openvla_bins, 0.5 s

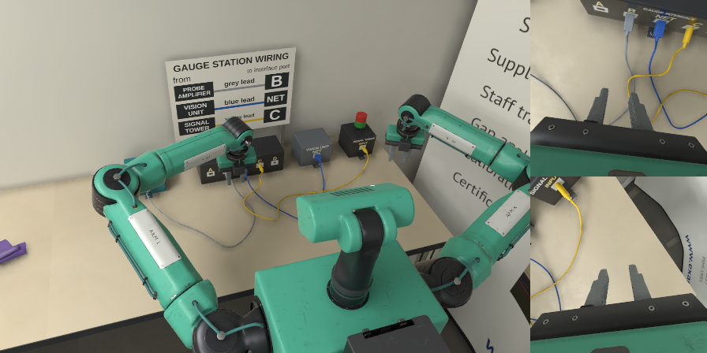R 429 -61 1443, -1 63 78, 98 16 -12, 32. L -92 9 1380, -8 61 79, 96 -17 23, 32. Base. Camera 1927, 3 -74 -67

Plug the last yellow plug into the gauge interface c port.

128 128 128 128 128 128 74 87 155 74 125 129 127 75 128 128 128
